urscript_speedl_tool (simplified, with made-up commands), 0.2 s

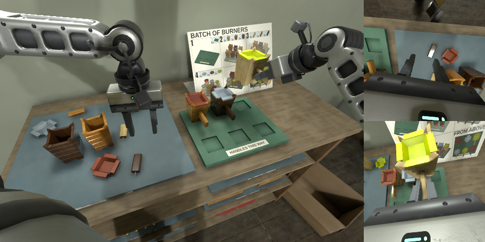R 258 278 484, -29 71 64, 92 1 40, 13. L -99 317 287, 1 99 -12, -99 -2 -17, 46. Base. Head 26 45. Camera 1339, 0 71 71, 100 0 0

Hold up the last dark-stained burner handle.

right: speedl(in_tool([-0.109, 0.109, 0.181, -0.13, 0.01, 0.10]), a=5)
right: rq_move(255)
left: speedl(in_tool([0.015, 0.116, 0.237, -0.01, 0.07, 0.30]), a=5)
left: rq_move(149)
set_base([0.000, 0.000, 0.00])
set_head([0.00, 0.00])
